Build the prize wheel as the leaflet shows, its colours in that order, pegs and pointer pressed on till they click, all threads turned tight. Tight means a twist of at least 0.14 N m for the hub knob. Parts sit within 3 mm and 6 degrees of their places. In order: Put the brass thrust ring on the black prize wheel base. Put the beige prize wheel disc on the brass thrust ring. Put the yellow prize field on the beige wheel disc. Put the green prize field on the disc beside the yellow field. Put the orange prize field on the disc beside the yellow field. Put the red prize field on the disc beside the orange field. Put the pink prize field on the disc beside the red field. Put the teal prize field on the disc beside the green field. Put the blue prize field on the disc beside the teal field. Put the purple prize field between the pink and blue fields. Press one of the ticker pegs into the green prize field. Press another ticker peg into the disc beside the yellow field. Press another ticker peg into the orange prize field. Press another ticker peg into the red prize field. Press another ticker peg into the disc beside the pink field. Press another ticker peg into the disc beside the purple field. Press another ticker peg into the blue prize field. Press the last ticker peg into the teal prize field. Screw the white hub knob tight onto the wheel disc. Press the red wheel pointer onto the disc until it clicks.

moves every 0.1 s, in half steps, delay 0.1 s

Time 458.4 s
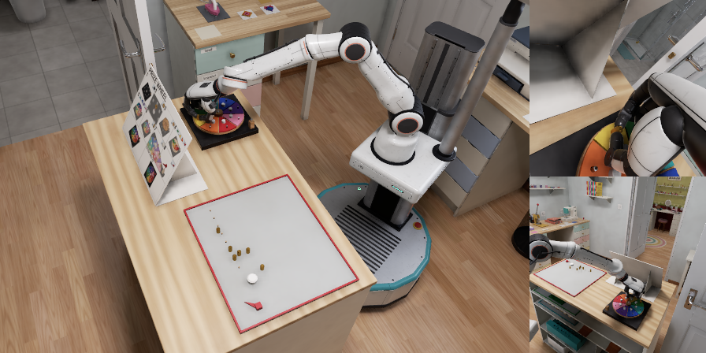C549 R453805583493600504414492551000t525551654i526578656m510564589r486561579l469560572e581700560

hold
R504510501t501506498i501494498
R504508501t500499500i500499500
R504506499i500501500
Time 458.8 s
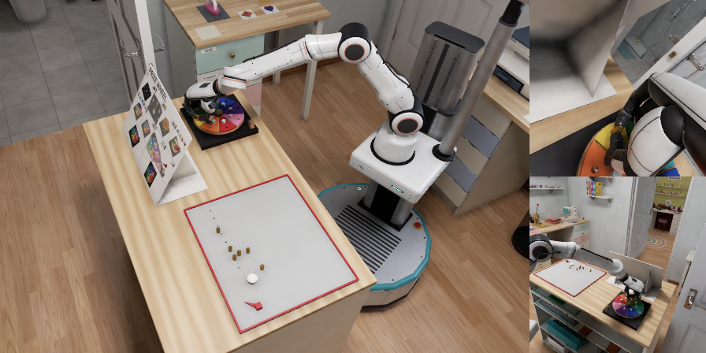C549 R453805583494600503414493551000t525550654i526579656m510564589r486561579l469560572e581700560

R504504499t500498500i500501500
R504502499t500498500i500502499
R504498501500500500500t500496500i500502499
R502480500t499490501i498511499m500499506r500498505l501498505
R505460495t498486503i498513501m500499508l500498504
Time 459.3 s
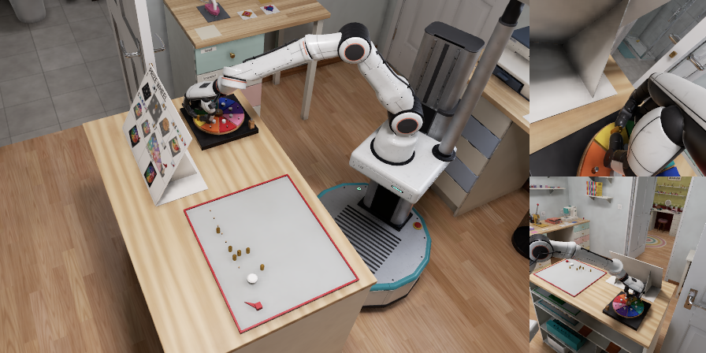C549 R453805583494600503414493551004t525548653i526582655m510564589r486561579l469560572e582700560

R518458465500492500500t499491501i498510501m499501510r500497510l501497508
R534472433500486500500t500499500m499500509l500499505
R541486414500484500500m499499508r500500505
R544494408500484500500m500500503r500500503l500500502
